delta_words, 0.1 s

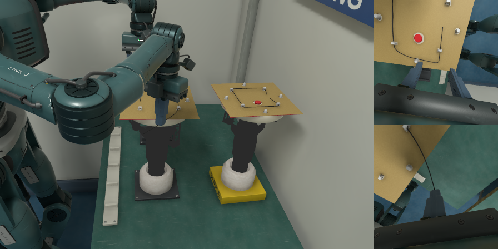R -34 436 702, -4 100 -6, 87 0 -50, 0. L -112 418 940, 0 99 -11, -100 0 -6, 57. Base. Camera 1505, 4 54 84, 100 -7 0

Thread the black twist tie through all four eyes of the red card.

R left 21 away 11 tipaway 1 cw 13 tipright 1 open 1 L right 1 up 7 away 11 tipnear 12 ccw 1 tipright 1 open 14 B500500500
